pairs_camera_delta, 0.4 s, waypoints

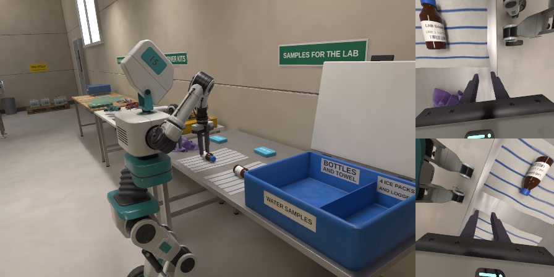R -18 74 1710, 6 96 27, 69 -24 68, 36. L -204 60 1994, 6 96 28, -81 21 -55, 36. Base. Camera 687, -7 -96 -28

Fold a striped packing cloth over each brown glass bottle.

R: position x=-37 y=+89 z=+85 rotation rx=+1.3 ry=+14.0 rz=+3.8 | L: position x=+26 y=+55 z=-7 rotation rx=+0.3 ry=+3.8 rz=+1.0 | base forward=+0 left=+0 turn_left=+0.0
